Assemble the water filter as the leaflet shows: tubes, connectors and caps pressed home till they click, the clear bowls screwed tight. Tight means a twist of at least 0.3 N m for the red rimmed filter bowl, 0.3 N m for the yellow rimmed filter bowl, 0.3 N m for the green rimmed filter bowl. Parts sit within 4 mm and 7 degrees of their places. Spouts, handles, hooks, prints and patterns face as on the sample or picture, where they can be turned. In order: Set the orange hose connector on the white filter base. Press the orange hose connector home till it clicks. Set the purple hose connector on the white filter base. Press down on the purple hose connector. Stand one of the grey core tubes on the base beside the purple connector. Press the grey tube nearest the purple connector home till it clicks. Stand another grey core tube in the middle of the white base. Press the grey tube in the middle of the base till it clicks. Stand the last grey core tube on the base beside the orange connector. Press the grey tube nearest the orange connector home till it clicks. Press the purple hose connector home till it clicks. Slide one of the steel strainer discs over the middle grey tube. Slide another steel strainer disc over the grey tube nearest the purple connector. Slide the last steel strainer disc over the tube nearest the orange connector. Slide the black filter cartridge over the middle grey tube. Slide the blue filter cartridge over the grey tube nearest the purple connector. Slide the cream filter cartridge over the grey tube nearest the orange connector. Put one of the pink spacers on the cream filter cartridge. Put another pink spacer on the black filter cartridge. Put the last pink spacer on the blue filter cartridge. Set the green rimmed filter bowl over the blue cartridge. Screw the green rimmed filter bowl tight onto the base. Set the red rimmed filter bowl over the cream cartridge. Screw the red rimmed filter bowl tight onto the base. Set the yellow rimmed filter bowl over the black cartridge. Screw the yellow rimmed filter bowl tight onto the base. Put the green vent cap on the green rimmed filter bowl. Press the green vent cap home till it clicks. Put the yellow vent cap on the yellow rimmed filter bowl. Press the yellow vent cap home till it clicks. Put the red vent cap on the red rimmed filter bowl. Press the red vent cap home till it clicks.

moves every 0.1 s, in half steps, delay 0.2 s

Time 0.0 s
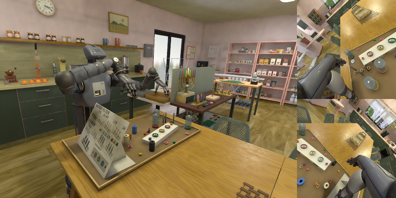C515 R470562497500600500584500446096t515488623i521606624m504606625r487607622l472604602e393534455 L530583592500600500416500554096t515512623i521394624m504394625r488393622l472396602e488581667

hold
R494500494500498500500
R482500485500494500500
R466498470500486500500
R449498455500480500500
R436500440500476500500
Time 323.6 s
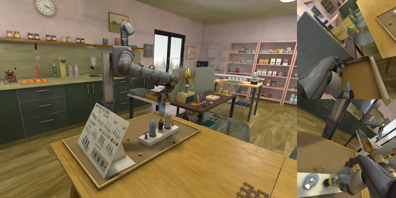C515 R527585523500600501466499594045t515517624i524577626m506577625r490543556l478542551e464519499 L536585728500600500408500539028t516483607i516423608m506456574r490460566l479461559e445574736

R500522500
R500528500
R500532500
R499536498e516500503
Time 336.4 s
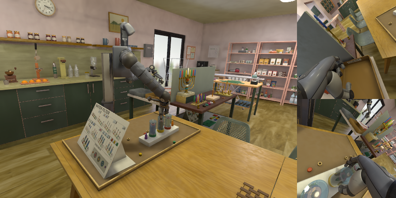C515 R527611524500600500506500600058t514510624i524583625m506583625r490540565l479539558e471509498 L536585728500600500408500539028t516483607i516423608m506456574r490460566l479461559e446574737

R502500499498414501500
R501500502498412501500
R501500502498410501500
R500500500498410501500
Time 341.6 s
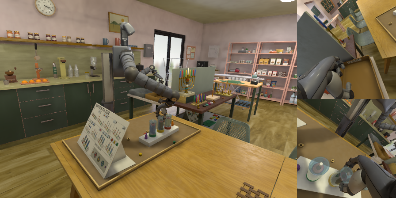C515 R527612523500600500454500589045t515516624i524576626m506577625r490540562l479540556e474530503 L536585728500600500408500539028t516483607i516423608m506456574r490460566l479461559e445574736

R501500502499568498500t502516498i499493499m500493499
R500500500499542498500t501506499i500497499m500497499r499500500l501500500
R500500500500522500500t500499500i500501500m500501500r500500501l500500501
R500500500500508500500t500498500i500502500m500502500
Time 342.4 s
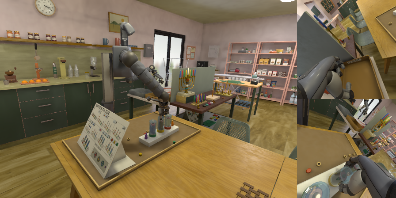C515 R527612523500600500517500598051t514513624i524579626m506580625r491540560l479540554e472507498 L536585728500600500408500539028t516483607i516423608m506456574r490460566l479461559e445574736

R498500501500490500500t501499500i500502500
R499500503500466500500t501500500r500500502
R500500500500440500500l500500502e489580506
R499500498500414500500r500500502
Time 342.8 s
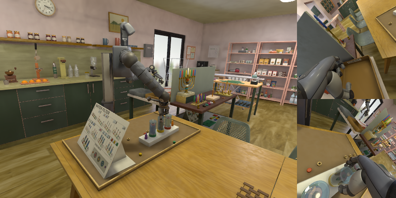C515 R527612523500600500511500599058t515510624i524583626m506583625r491540562l478540557e472508498 L536585728500600500408500539028t516483607i516423608m506456574r490460566l479461559e445574736

R502500499500398500500r500500502
R500502500498394501500
R501500502498392501500r499500502l501499501
R501498502498392501500
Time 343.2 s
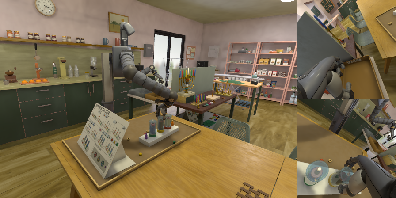C515 R527612523501600501458500591058t515511624i524583626m506583625r491540564l478540559e472527501 L536585728500600500408500539028t516483607i516423608m506456574r490460566l479461559e445574736

R500498500498398501500t500505500i499495500m500495500
R498500501499414503500
R498500501501438502500t500505500i500495500m500495500
R500500500500470500500t500504500i500495500m500495500
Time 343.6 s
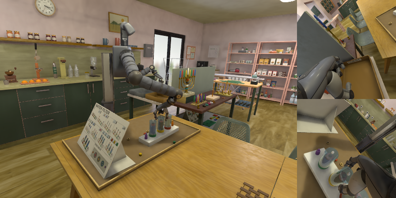C515 R527612523501600500407501536056t515511624i524583626m506582625r490540566l479539560e480536507 L536585728500600500408500539028t516483607i516423608m506456574r490460566l479461559e445574736

R500500500500502500500t500499500i500495500m501500500
R498500501500534500500t500501500i500499500m500499500
R500500500500562500500t500508499i500497499m500496499r500501498l500500499
R500500500500586500500t501516498i499494499m500493498r500500497l500500497
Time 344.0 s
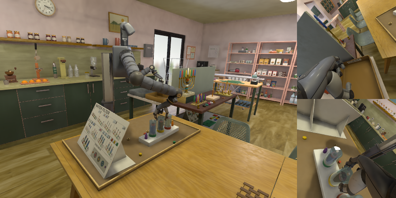C515 R527612523500600500401500514049t515514624i524577626m506578626r490540566l479539560e482537508 L536585728500600500408500539028t516483607i516423608m506456574r490460566l479461559e445574736

R500500500500600500500t501518497i499492499m500492498l501500497
R498500501500606500500m500492498r500500497e461458474
R498500501502608499500t502518497i499490499m500491498r500500497l501501497
R498500501502608499500
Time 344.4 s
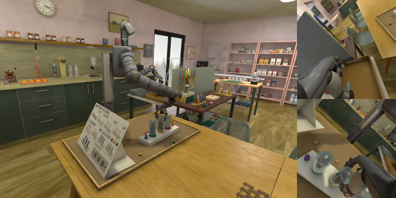C515 R527612523500600500430500571046t515516624i524577625m506577625r490540563l479539557e477535505 L536585728500600500408500539028t516483607i516423608m506456574r490460566l479461559e445574736

R500500500500598500500r500500497l500500498
R500498500500578500500r500501497l500500498
R500500500499556498500t502511499i499495499m500494499r500500499
R500500500499532498500t500502500i500499500m500499500r500500501l500500501
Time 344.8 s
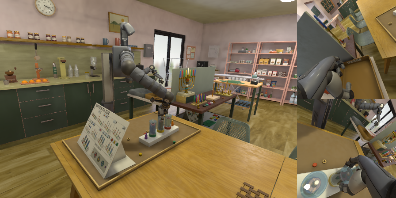C515 R527612523500600500489500599045t514516624i524576626m506577625r490540561l479540555e469520499 L536585728500600500408500539028t516483607i516423608m506456574r490460566l479461559e446574736

R498500501499514498500t500499500i500501500m500501500
Rt499498500i500502500m500503500
Rt500497500i500504500m500504500r500500501
R500500500t500495500i500506500m500505500r500500501l501500501
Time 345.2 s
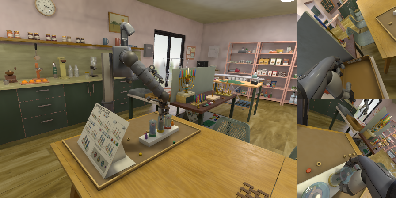C515 R527612523500600500518500598048t514515624i525577626m506578625r490540560l478539555e472507499 L536585728500600500408500539028t516483607i516423608m506456574r490460566l479461559e445574736

Rt501497500i499504500m500503500r500500502l501500502
R500500500500496500500r500500502
R501500502502476499500r500500502l500500502
R500500500500450500500r500500502l500500502e480578503
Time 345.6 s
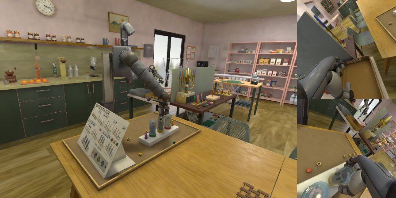C515 R527612523500600499517500598057t515511624i524583626m506583625r490540562l479539556e472507499 L536585728500600500408500539028t516483607i516423608m506456574r490460566l479461559e445574736

R497500499498424501500r500500502
R500500500498404501500r500500502l500500502
R500502500499394503500
R502500499499392503500r500501501
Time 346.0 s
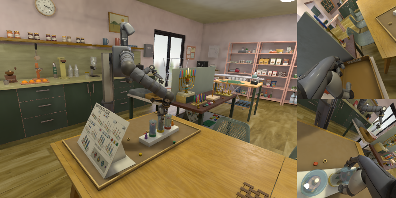C515 R527612523501600500475500597057t515511624i524583626m506583625r490540565l479539558e469520499 L536585728500600500408500539028t516483607i516423608m506456574r490460566l479461559e445574736

R500498500498392501500
R498498501498394501500t500503500i500497500m500496500
R498498501498406501500t500505500i500496500m500495500
R500500500501426502500t500505500i500496500m500495500
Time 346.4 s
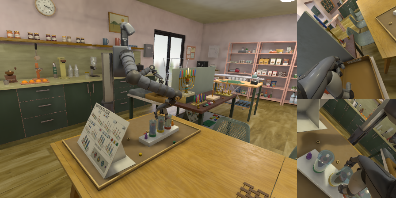C515 R527612523501600500414501551057t515511624i524583626m506583625r490540566l478539560e477536506 L536585728500600500408500539028t516483607i516423608m506456574r490460566l479461559e445574736

R500500500501458502500t500504500i500495500m500495500
Rt500504500i500495500m500499500
R498500501500520500500t499500500i500499500
R500500500500550500500t500506499i500497499m500496499r500500499l500500499
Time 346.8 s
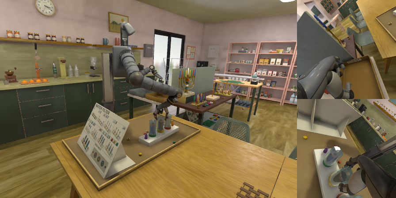C515 R527612523500600500400500509048t516515625i524578626m506578626r490540566l478539560e482538508 L536585728500600500408500539028t516483607i516423608m506456574r490460566l479461559e445574736

R500502500500580500500t501513498i499495499m500493498r500500497l501500497
R498502501500598500500t502518497i499492499m500491498
R498500501500606500500i499492499r500500497e459462475
R498500501500606500500t502518497i499491499m500491498r500500497l501500498
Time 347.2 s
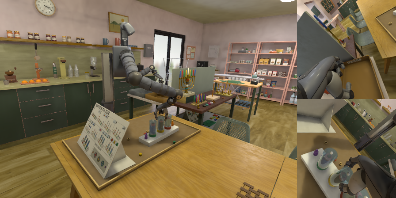C515 R527612523500600500413500550046t515516624i524577625m506577625r490540564l479539558e480537507 L536585728500600500408500539028t516483607i516423608m506456574r490460566l479461559e445574736

R498500501500604500500l500500498
R498500501502602499500r500500497l500500498e470406470
R500500500501586497500r500500497l500500498
R500500500499566498500t502516498i499493499m500493499
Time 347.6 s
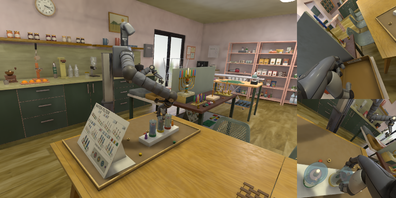C515 R527612523500600500464500593046t515516624i524576625m506576625r490540561l479539556e471528501 L536585728500600500408500539028t516483607i516423608m506456574r490460566l479461559e445574736

R500500500500542500500t501506499i500497499m500497499r500501500
R497500499500522500500t500499500i500501500m500501500r500500502l500500501
Rt500498500i500502500m500502500
R500500500500502500500t500497500i500503500m500503500
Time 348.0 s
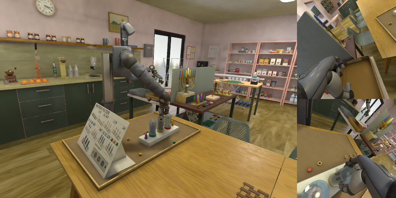C515 R527612523500600500514500599046t515516624i524577625m506577625r491540559l479539554e471510498 L536585728500600500408500539028t516483607i516423608m506456574r490460566l479461559e445574736

R500500500t500496500i500504500m500503500
Ri500504500m500504500r500500502l500500502
Rr500500503l500500503
R501500502500488500500t501499500r499501503l500500504
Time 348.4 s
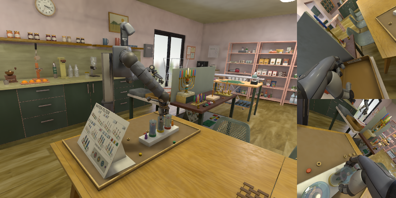C515 R527612523500600500517500598053t514513624i524580625m506580625r491540561l479539555e472508498 L536585728500600500408500539028t516483607i516423608m506456574r490460566l479461559e445574736

R498500501500464500500r500500502l500500502
R498500501500438500500i499500500r500500502l500500502
R499500498500416500500r500500502
R502500499500402500500
